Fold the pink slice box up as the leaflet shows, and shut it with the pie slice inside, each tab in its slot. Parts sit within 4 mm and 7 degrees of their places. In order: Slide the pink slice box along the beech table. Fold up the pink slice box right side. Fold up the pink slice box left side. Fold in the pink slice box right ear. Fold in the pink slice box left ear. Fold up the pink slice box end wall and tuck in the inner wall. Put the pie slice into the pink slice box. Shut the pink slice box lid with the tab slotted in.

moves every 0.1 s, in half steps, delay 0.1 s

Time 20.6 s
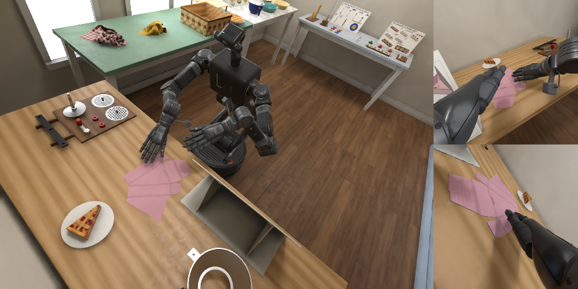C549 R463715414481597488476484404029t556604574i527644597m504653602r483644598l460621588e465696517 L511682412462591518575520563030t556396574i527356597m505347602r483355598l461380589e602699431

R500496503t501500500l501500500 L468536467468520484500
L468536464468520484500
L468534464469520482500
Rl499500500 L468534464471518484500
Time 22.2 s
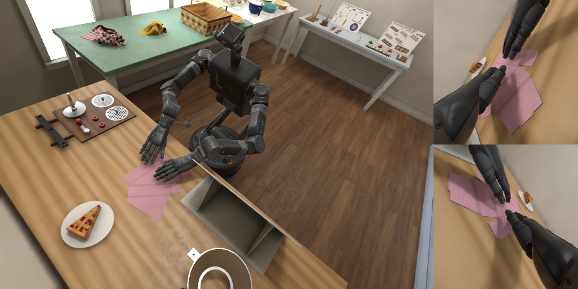C549 R463715413481597488476483404030t556604574i527644597m504653602r483644598l461621588e465696517 L492715383488597481595517527030t556397574i527357597m505347602r483355598l461379588e584700432

hold
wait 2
L498494504
hold
L498496504
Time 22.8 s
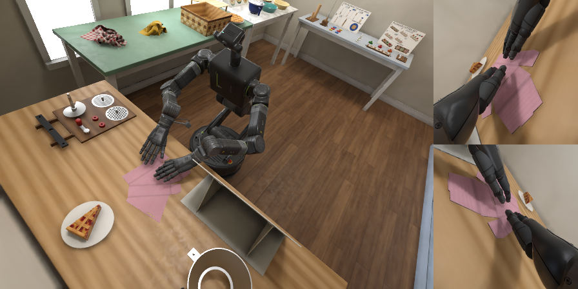C549 R463715413481597488476483404030t556604574i527644597m504653602r483644598l461621588e465696517 L492715383488597480595517527030t556397574i527357597m505347602r483355598l461379588e584700432

hold
hold
R500508506 L500508506
R500520506 L500518508
R498526507 L500526506
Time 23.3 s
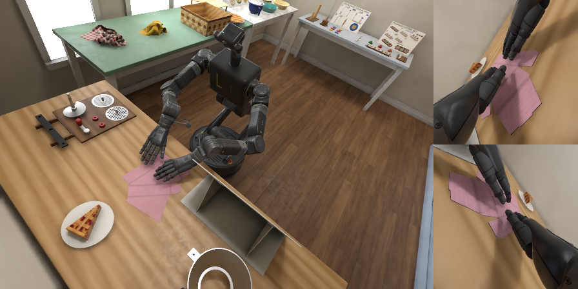C549 R463716414481597488476483404030t556604574i527644597m504653602r483644598l461621588e465696517 L492716383488597480595517527030t556397574i527357597m505347602r483355598l461379588e584701432

R498524504 L498524504
R498520504 L500520503
R498518504 L500516506
R498514507i500499501 L501510507i500499500
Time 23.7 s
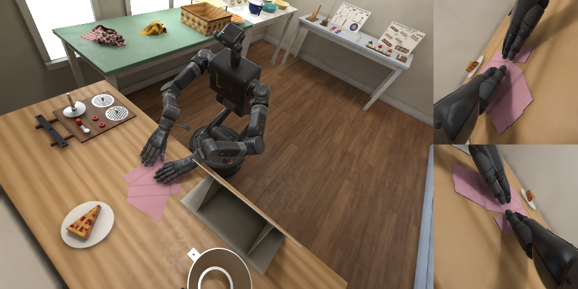C549 R462721414481597487476483404030t556604574i526645596m504654601r483644598l461621588e465699518 L491720384488597480595517527030t556397574i526357596m504346601r483355598l461379588e585703433

R497510511501498499500i500499501m501499501 L498508510i501499500m500501501l500501500
R494508520i501498502m501498503 L497504520500498497500i501501502
R489506529i501497503m501497504 L493502531m501503503
R490504539i501496504m501496505 L492502541500502497500i502502502m502503504l499496495
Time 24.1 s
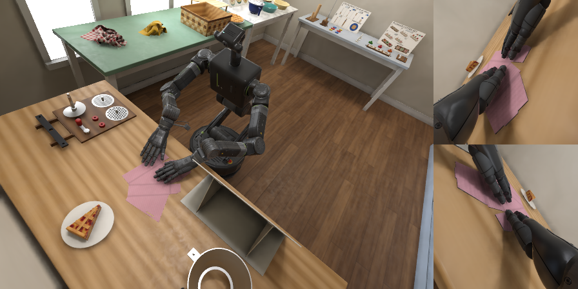C549 R462722416481597486477482404032t556604574i527646593m504656599r483644598l461621588e463701520 L491721386487597480594518528032t556397574i526354594m503345599r483355598l461381590e585705434

R490504548504504499500i500496505m501495505 L492504544500506497500i502502502m502503504
R491504555504506499500i500497504m501495505 L490504551502510496500i502502503
R491504561506508500500i500497504m500495505 L490502556502510496500i502504504m503504504
R490506568506508500500i500495505 L487504565502512496500i502504504
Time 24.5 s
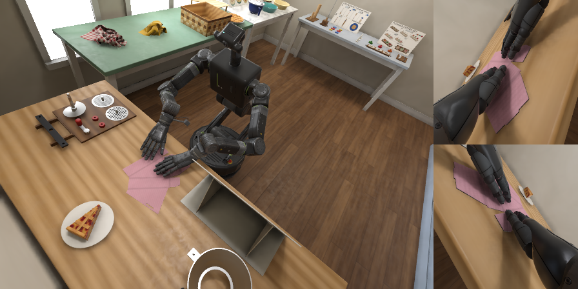C549 R460722424481597486475481405031t556604574i527645594m505655600r483644598l461621588e459705526 L490721394486597480595518524032t556397574i526354595m503345600r483355598l461379588e587707435

R487506573504510499500m500496505 L487504570502512496500i502504504m503504504
R486506579504510499500i499495505m500496505 L487506576502514496500
R485506583506512497500m500495506e469516551 L486506579500514494500i502504504m503503504
R486506585507512499500i499495505m499495506 L485506580500516494500m504504504e493506504
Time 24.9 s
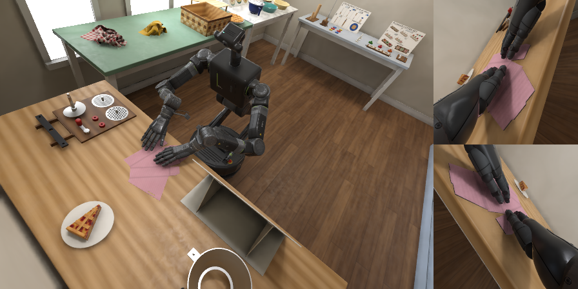C549 R459721438479597486470480407030t556604574i527644596m505654601r483644598l461621588e453710535 L487721407484597481597519518030t556397574i527356596m503347601r483355598l461379588e587709436

R486508587507512499500i499495505 L484506582500516494500i502504505m504503504e490504504
R486508587506512497500i499495505 L484506584502516496500m504503504
R486508587506512497500i499496505 L484506584502514496500i501504505
R485508586506512497500m498495505 L484506582502514493500
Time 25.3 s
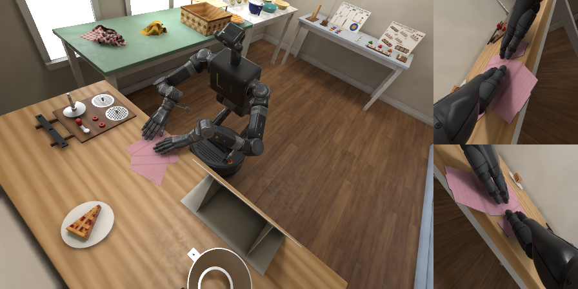C549 R456721454479597487464480409029t556604574i527643596m505654602r483644598l461621588e448713547 L484721422482597482598519509030t556397574i527356596m504346602r483355598l461379588e586711437

R486508585507512499500 L485506580502516493500m504502502
R488508580509512497500i499496505 L485506577500516494500
R489508576509510497500m499495505 L485508575500514494500
R485508572 L487508573m503503503
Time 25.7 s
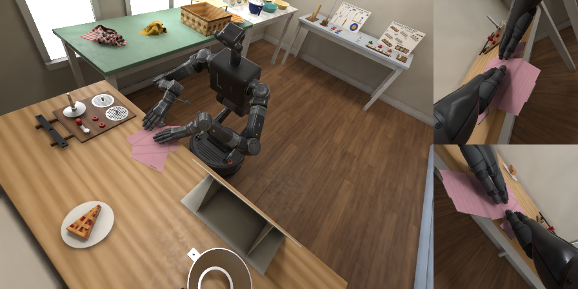C549 R454721469477597489458480412030t556604574i527644596m504653602r483644598l461621588e444716558 L480721437481597484598519501030t556397574i526356597m505346602r483355598l461379588e583713438

R484508567506502497500 L490506570500504494500
R483508560506498497500 L492506568500500494500
R483508555507496496500m500495506 L493506562500498494500i503504505
R486508546i498496505 L494506552500498494500m503503504
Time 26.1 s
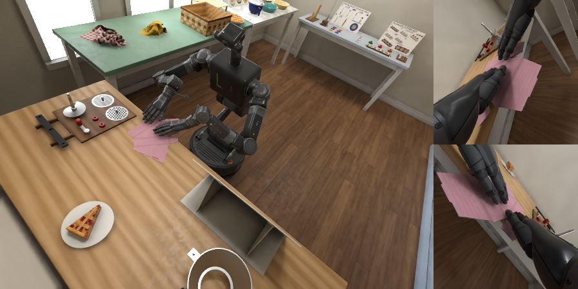C549 R451721481477597489458480411030t556604574i527644597m504653602r483644598l461621588e442716570 L478721449481597484598519501030t556397574i526356597m505346602r483355598l461379588e578715441

R489508538507498496500 L496508542500498494500
R492508527 L496508531i503508507m502504504
R492508518i498495506 L498508521499500493500i503508507
Ri498494506 L501508513i504506505
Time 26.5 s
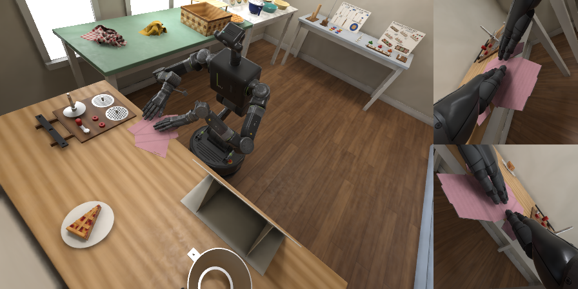C549 R450721487478597488460480410030t556604574i527644596m504654601r483644598l461621588e440715578 L477721456481597484598520503029t556397574i526357598m505347603r483355598l461379588e575717442

Ri498493507 Li504503503m502503502
R498508504
R498508504507502499500i499496504 Lm502503503
Li504504504m502504504l500501500
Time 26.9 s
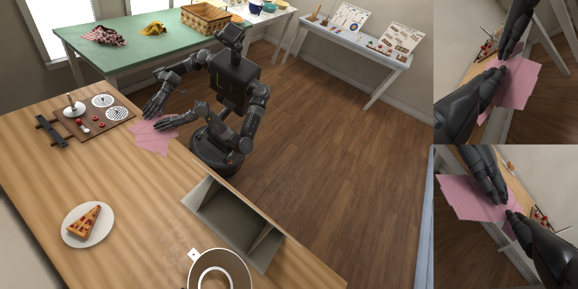C549 R449721488478597488461480410029t556604574i527643597m504653602r483644598l461621588e440715579 L477721456482597484598519504030t556397574i526356596m505347601r483355598l461379588e574717443

hold
R497508506506500497500i499495505 L501506507500500494500
R494508505506496497500 L503506511500496494500m501503504l499496495
R487508507506490497500e492486518 L504506518500490494500
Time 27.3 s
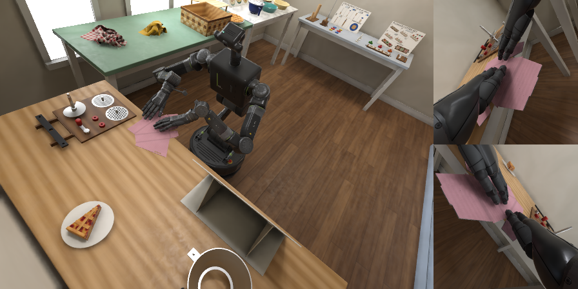C549 R449721488478597488461480410030t556604574i527643596m504653602r483644598l461621588e440715579 L477721457482597484598519505030t556397574i527357597m505347601r483355598l461382591e574717443

R481508507506484497500 L505508526500484494500m501504505
R477508505506478497500i499495506 L503508530499480496500m501504505
R476508504507476496500 L503508533499478496500i503504505m501503504
R479508504507480496500i498496505m501496504 L502506528500480494500m501503504
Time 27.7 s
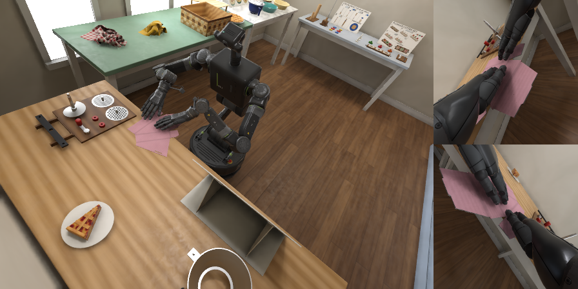C549 R446721488479597485474480406029t556604574i527643597m503652603r483644598l461621588e439712585 L477721461484597482597520517030t556397574i527357597m505346602r483355598l461380588e571718445

R483510502507486496500 L502506523500486494500
R489510503507492499500i498496504m501497503 L501506516500492494500
R493510501i498497503m502497503 Li503504504
Rm502497502 L503506506
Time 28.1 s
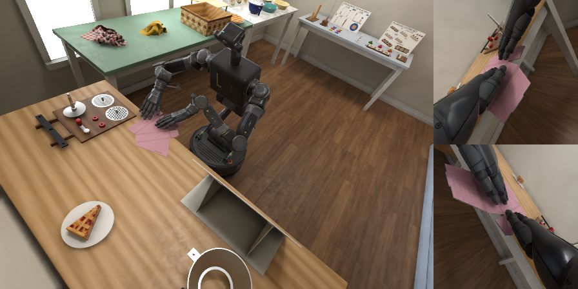C549 R443721488481597483483480404028t556604574i527643598m504652603r483644598l461621588e438710589 L477721464486597480594519527030t556397574i527356597m504346602r483355598l461379588e567719447

hold
Rm501497503
Rm501498503l500499500 L503502500500504494500
Rm501498503 L509482483500510494500i502505505
L514464459500518494500
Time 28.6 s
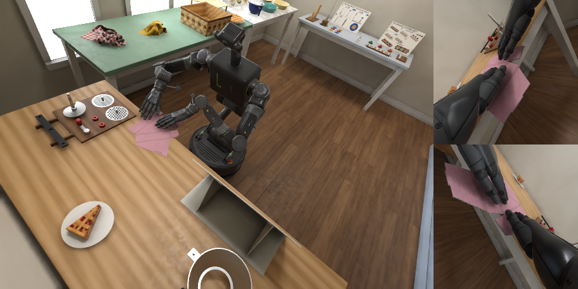C549 R443721488481597483483480404029t556604574i527643597m504652602r483644598l461621588e438710589 L477721464486597480595519526030t556397574i527356597m504346602r483355598l461379588e567719447

Rm501497504l499504495 L522464427499528496500m501503503
Rm501497504 L527476403500534497500i499498498m499499498
L528488390501538499500t499499500i498496496m499497497
Rm501497503 L526492388501538501500
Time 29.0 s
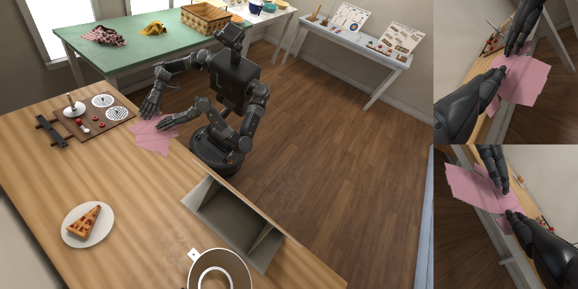C549 R443721488481597483483480404029t556604574i527644597m504653602r483644598l461620589e438710589 L481716452486597482598516510026t556397574i529360601m505350605r483355598l461379588e574714441

Ri498496504 L524498392501534501500m500499498
L524506400500528500500t500501500
L521516423499518501500t501500500
L515528452499508501500t501500500m500501500
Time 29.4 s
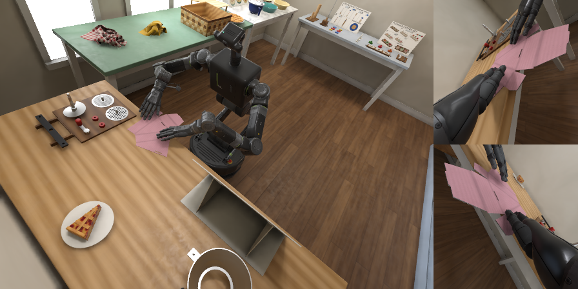C549 R443721488481597484483480404029t556604574i527643597m504653602r483644598l461621588e438710589 L486715431482597487598516487028t555396574i527357597m505348605r483355598l461379588e585710436

R500506503 L508534479m500501500
R500502503 L504532493t499500500m500497495
L506524503t501500500m499496495
R499504499506500497500i498496504 L508516509500494497500t499500500
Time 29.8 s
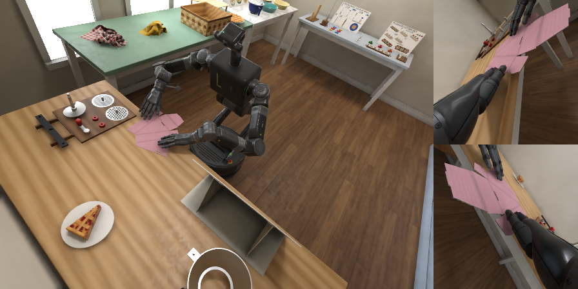C549 R443721488481597484483481403029t556604574i526643597m504653602r483644598l461621588e438710589 L487720424479597487597518483029t556396574i527357597m505348604r483355598l461379588e588711437

Rm502498502 L511510517500490494500i500501501m499500499
R497504500i499496504 L518508525500486494500t499500500m500500499
Ri499497504 L523508530500482494500i501502503m501503503
R499504499 L526506533500480494500m502501500
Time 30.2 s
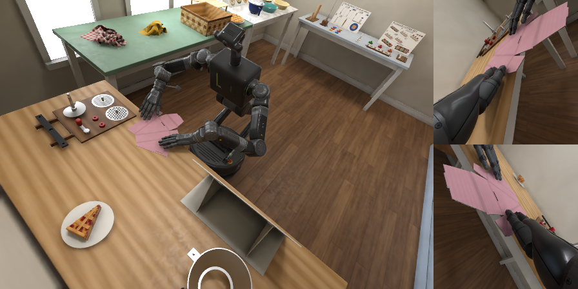C549 R443721488481597484483481403028t556604574i526642598m505653603r483644598l461621588e438710589 L489721427479597486598519489031t555396574i526355595m502345601r483355598l461379588e591713437

L525506535500482494500i502503504m502504503l500501500
R499506499i499497503m500498502 L522506535500484494500i502504504m503502499
Ri500498503 L518508527500488494500m503504502
Ri500498502 L512508519500492494500m503501498l499496495
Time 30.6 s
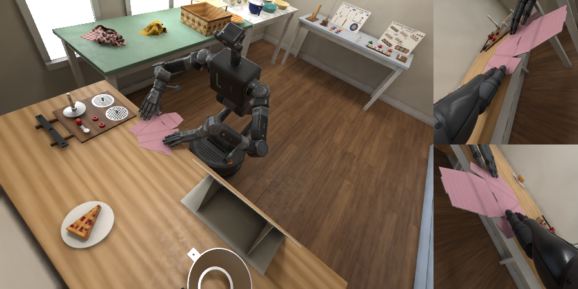C549 R443721488482597484483481403029t556604574i526643598m505653602r483644598l461621588e438710588 L493721432481597484598519501031t555396574i526355595m502345601r483355598l461381590e595715438

Rm500498503 L507506510m503498496
Ri500497503 L504506507i502504505m502501500
Ri500499502m499499502 Lm502501502
Ri501499501 Li503505506m499502504
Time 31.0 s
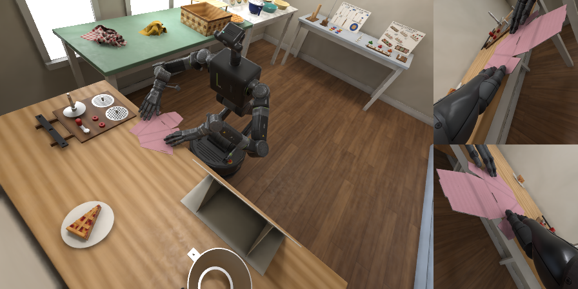C549 R443721487482597484483481403029t556604574i526642599m505653603r483644598l461621588e438710588 L495722434483597483598518505032t555396574i526354593m506345597r483355598l461380589e595716439

Li503507507m499502505
Ri501499501m499499501 L504504507499500496500i504507508
R500504500i501499501 L507506513499496496500i504507508m499503504
Ri501499500m499499501 L509508519500492494500
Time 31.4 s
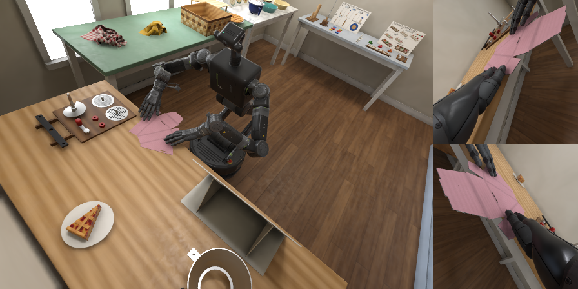C549 R443721488482597484483481403030t556604574i526644597m505654602r483644598l461621588e438710588 L495721434482597483598519505031t555396574i526355595m505345600r483355598l461380588e595716439

Ri502498501m499499501 L512508524502492496500i504507507m500503504
Ri502497502 L513508526502492496500i504507507
Rm499498502 L514508523500492494500i504507507
R501504501i501496503 L509508519499494493500i504507507m500503504
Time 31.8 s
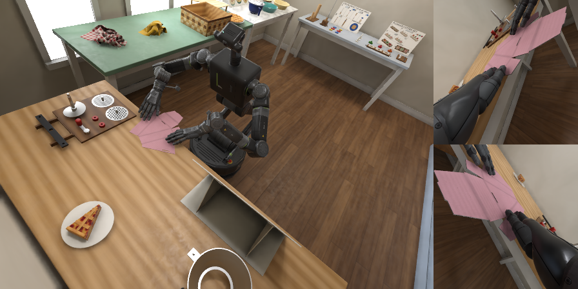C549 R443721487482597485483482403030t556604574i526644596m505655601r483644598l461621588e438710588 L496721438483597483597520511031t555396574i526356596m504345600r483355598l461379588e596717440

R501508501m499497503 Li504507508m500504504
Ri501497504 L497496514500502494500m500503504
R500508503i501498503m499496504 L481472524500506494500
Ri501497504 L459462538500510494500i505506506m501503503e434474488
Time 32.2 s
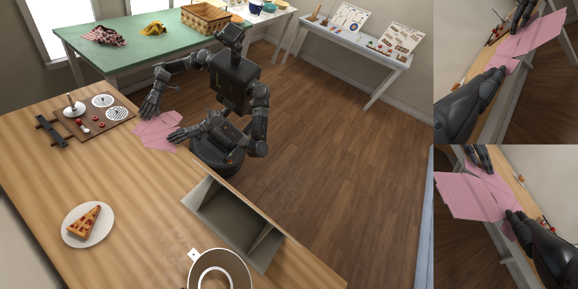C549 R443721487481597485483481403030t556604574i526643595m504654600r483644598l461621588e438710588 L497721440484597482597519514030t555396574i526357597m504346602r483355598l461379588e595718440

Ri501496505 L438466553499512496500m501500500
Rm499496505 L429482562500512497500i498496496m500498497
Rl500499500 L426496567500512500500i496494494
L439510555500510500500
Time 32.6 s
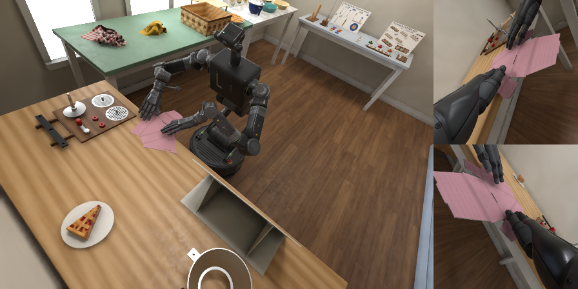C549 R443721487481597484483481403030t556604574i527644596m504654601r483644598l461621588e438710588 L486715449485597483598517507027t555396574i530362602m505348603r483355598l461379588e581714439

Ri501496505 L458524540
Rl499504495 L475534523
Rm499496505 L490540510i500500499
L498532504
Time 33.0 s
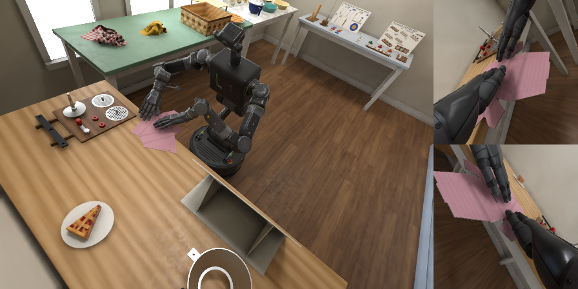C549 R443721487481597484483480403030t556604574i527644597m504654601r483644598l461619590e438710588 L477720457485597483599516503030t555396574i527357598m504347602r483355598l461379588e571716443

L503522500i501501501
Rm500495504 Li501502502m501503504
Ri502497504m500495505 L501512499500502494500i502504505r500500499
Rm500496503 L501510499i502505506m502504506
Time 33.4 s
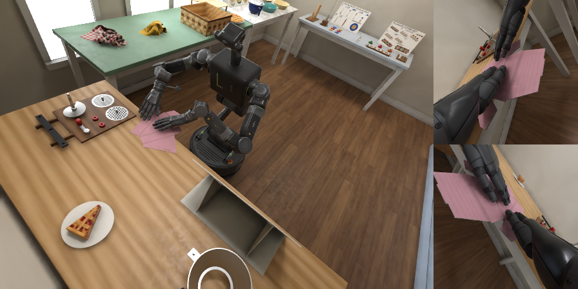C549 R443721487481597484483480403029t556604574i526643597m504653602r483644598l461620589e438710588 L476722458481597483598520503033t555396574i526353592m503343598r483355598l460379588e573718444

Rm500496504 Li502505507m502505506
R500506503 Lm503504505
R501492504504502499500i502497503m500495505 Li503505506r500500501
R501478507503504500500 Li503506507m503505506l500501500
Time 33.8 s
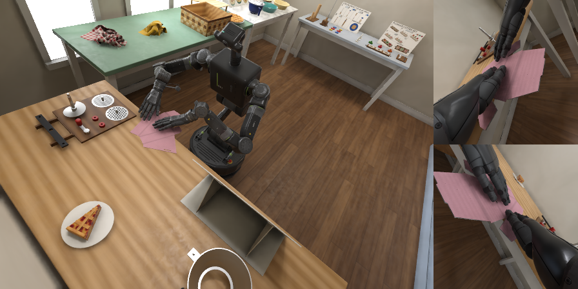C549 R443721487481597484483480403029t556604574i527644597m504653602r483644598l461620588e438711588 L476722458480597483598521502032t555396574i526354594m503344599r483355597l460379588e574719444

R502476517494506500500i501498502m500496505
R502486528486510500500i499500499m500500501 Li503506507m502506506
R503506541476514501500i499502497m500504497 Li502507508m502506506l499496495
R504520548470518501500i499502497m500504495 Lm502507507
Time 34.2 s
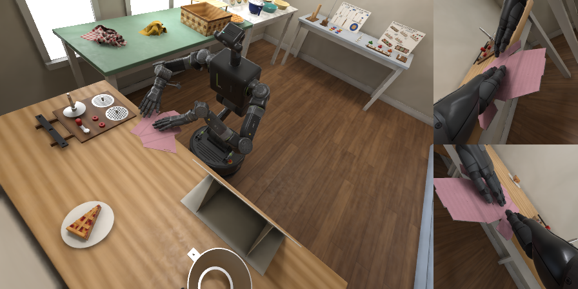C549 R443718490481596480479476405026t556604574i528641600m504649607r483644598l461620588e438710592 L476722458480597484598521502032t555396574i527354594m504345600r483355598l461382591e574719444

R506528550466518499500i499502498
R506528547465518500500 Li503507508m502507507
R504528545465520500500 Lm502507508
R505530540466518502500 Lm502507508
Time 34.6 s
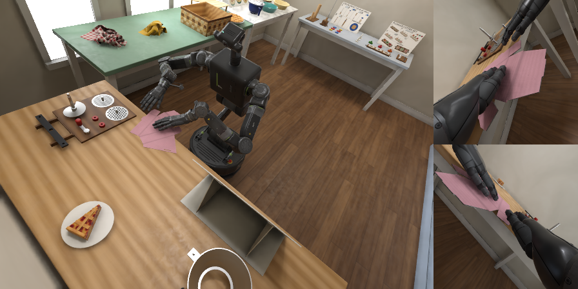C549 R443723499478590462468456416029t556604574i527644597m504653602r483644598l461621588e445711612 L476722458480597484598521503031t555396574i526355595m504346600r483355598l461380589e574719444

R501552516466512508500
R496576490469504513500 Li503506507
R502576470476502512500e587594492 Lm502507508
R510552461484500509500e562576472 Li503506506
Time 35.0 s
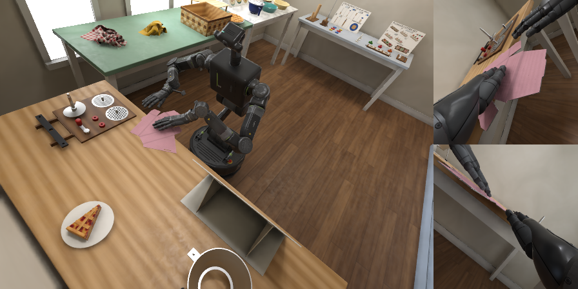C549 R443732502470577444463437432029t556604574i527643597m504653602r483644598l461621588e460722623 L476722458479596484598521503031t555396574i527355596m504346601r483355598l461380588e574719444

R514518457490498507500 Li503508508m503508508
R510494461494494503500 Li503507507
R505474473499490496500 Li503508508m502508508
R502466484500486489500 Lm502508508
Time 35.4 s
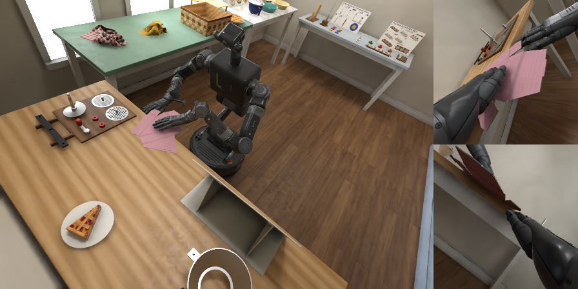C549 R445738494468571437467429437029t556604574i527643597m504653602r483644598l461621588e468733617 L475722458479596484598522503030t555396574i527356596m505346601r483355598l461379588e574719444

R505458490505482479500 Li503508508
R507454493509480472500m500501500
R510450496515482469500
R514450498519482471500r499500500
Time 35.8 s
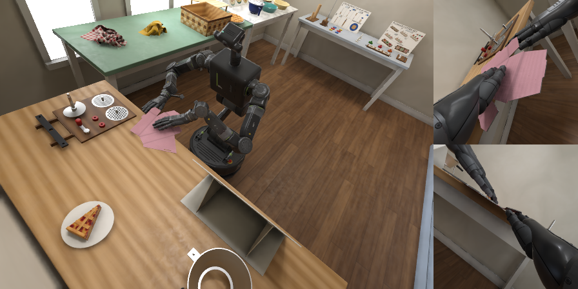C549 R446731491484576436466435432028t556604574i526641600m504654601r483645598l461621588e455722616 L475722458479596484598522503030t555396574i527356597m504347602r483355598l460379588e574719444

R518448499520484478500i502504496 Li502508507
R521452502520486484500i503504495 Lm502507508
R525458501520488489500i503504495 Li502508508
R530466499520490495500 Li502509509
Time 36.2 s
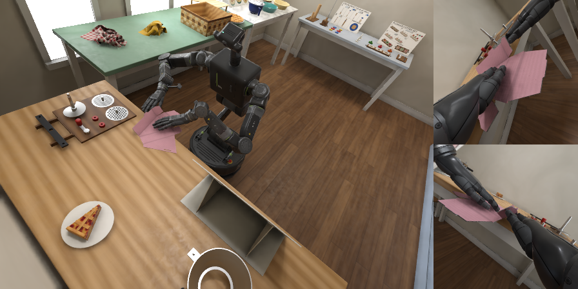C549 R449722491503585447465451420029t556604574i525642599m504654602r482645598l461621588e443706613 L475722458479596484598522503030t555396574i527357596m504347602r483355598l460379588e574719444

R531476495516490499500i503503496
R531482495514492500500t499500500i504503497
R530490494513492505500 Lm502507507
R528494495511492506500 Li502509509
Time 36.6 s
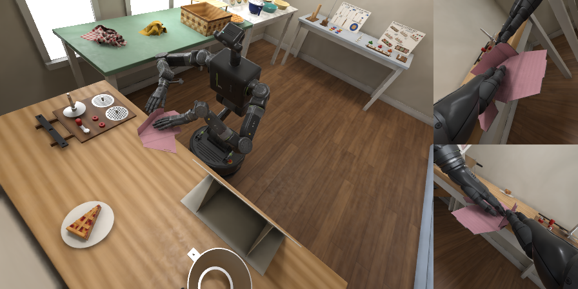C549 R455718491508590458468462413030t555604574i525645595m504654602r482645598l461621588e439704607 L475722458479596483598522503030t555396574i527357597m504347602r483355598l460379588e574719444

R520498495507494504500t501500500i504502498
R506496500503496503500i505501498
R481486512504498502500 L500516494i502509509
R458470526508496503500i504500500 L496516487
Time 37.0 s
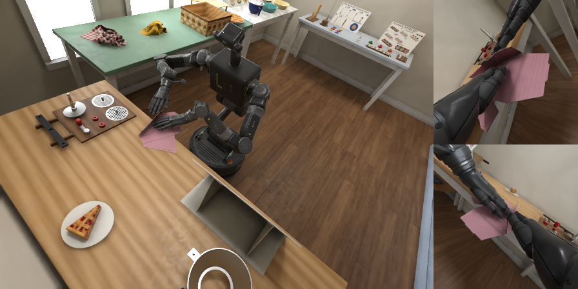C549 R458717491508593463472466410031t556604574i526646594m504654602r482645598l461621588e438704603 L475722458479596483598522503029t555396574i527357597m504347602r483355598l460379588e574719444

R441448528514492509500t501500500i502499501 L492516483
R440438524515486513500 L489518480l500501500
R460454513512488510500t499500500i499500500 L488518478
R484478501507494507500t497501500i497499501 L489514477i499508508m498505505
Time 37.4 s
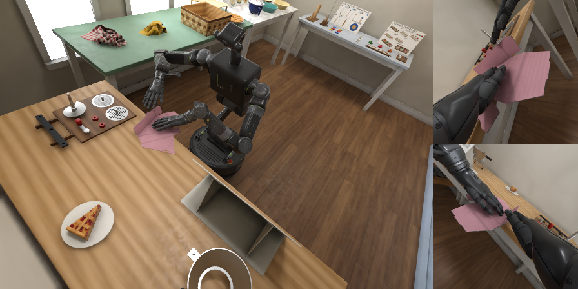C549 R448709496504595470478472406031t557604574i530645595m504654602r482645598l461621588e435695606 L473721456478596484597522501028t555396574i529358598m507348603r483355598l461380588e573718444

R502496476507492510500t496501500i497498502 L493500484i498507508l499496495
R507500455511486517500t499500500 L499482490i497507508m497504505
R512498439515480522500 L503466494i497505506m497504504
R513496438518480525500 L509458495500496492500i497505505m497502502
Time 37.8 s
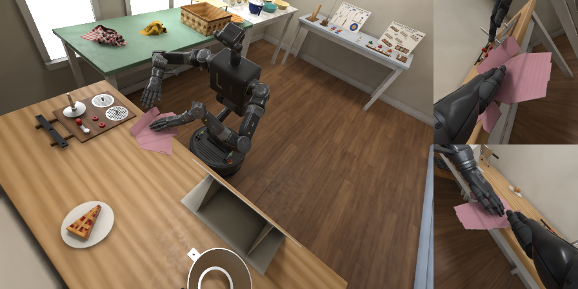C549 R446707493499597476487476404029t554605574i527643597m504654602r482645598l461621588e433696598 L471720454480597484598520501026t555396574i529360601m506350606r483355598l461380589e571716443

R517492440518480525500 L527468494499494499500i498500500m499497496
R517492440515480524500l500499500 L547486491498490504500i500494494m500495494
R516492438515478524500 L564508489498482513500i501493492
R514498440514480523500 L568520493497476520500i501496495m501498498
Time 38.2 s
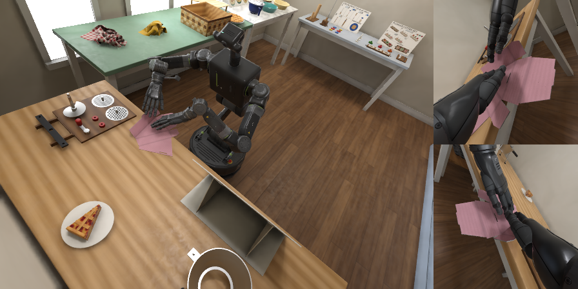C549 R448706481486598487504487401030t555604574i527643597m504654602r482645598l461621588e431696578 L476715452482597482598519505026t555396574i526362603m504349604r483355598l460380588e572714441

R511524459509486516500l499504495e506496453 L571526499495472524500i500498497
R506552483 L566526503495470524500m500499500
R500560500 L559524507498470524500i500499499
R500554503 L553522510501470524500
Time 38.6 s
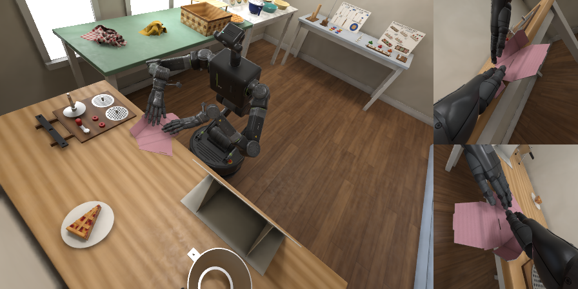C549 R450710473476597492515496401030t555604574i527643597m504654602r482645598l461620589e432695568 L489719451471593476591534522030t555396574i527357597m504347602r483355598l460380588e588723444

R501546501 L552522509502470526500
R503536503 L549520508504470524500m500500499
R507526510 L548520507504470524500
R512520519i502498503m502498502 L542518504504472524500m500500499e550536549
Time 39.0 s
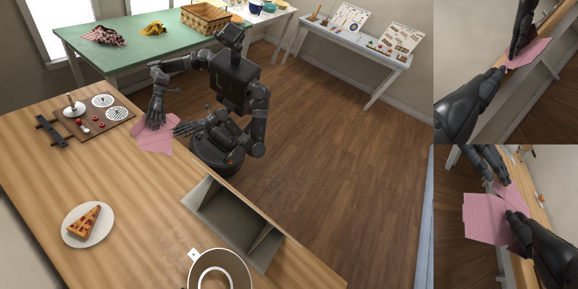C549 R450719473476597490515493401032t555604574i525646594m503656600r482645598l461620588e433699571 L499723452461587470578549540030t555396574i527356597m504347602r483355598l460379588e600733453

R516514523i503498503m503496504 L527510502501482516500e532522531
R519510526i504494507m504495506 L511502503500492506500m500500501e511508512
R518508527i504494507m504495506
R516508526i505495507
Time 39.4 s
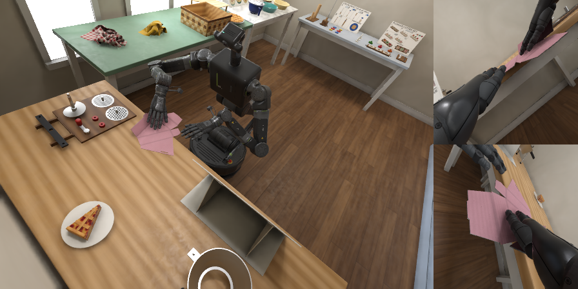C549 R452720476477597488514492401034t555604574i524648591m502657596r482645598l461620588e433701574 L504725453456583466566556550030t555396574i527356597m504346601r483355598l460379588e608738460

R512510519i505495507m504495506 L500498500500500500500
Ri506493508 Lm500500499
Ri506492510m504492509
Ri506492510m504491510 Lm500500499
